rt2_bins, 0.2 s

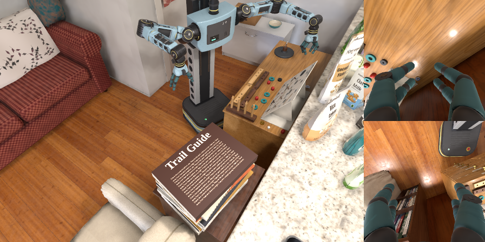R 322 -426 992, 0 0 -100, 0 100 0, 112, tips 19 -66 131, 19 66 131, -19 66 131, -19 -66 131. L 443 580 857, 18 -9 -98, 41 91 -1, 37, tips 18 27 131, 19 -27 131, -19 -27 131, -19 27 131. Base. Camera 1314 -928 1972, -58 27 -77, 51 86 -8

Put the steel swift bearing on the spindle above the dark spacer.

0 128 128 128 128 128 128 0 128 128 128 128 128 128 128 128 128 128 128 128 158 115 107 124 119 135 171 128 128 128 128 128 128 128 128 128 128 128 128 128 128 128
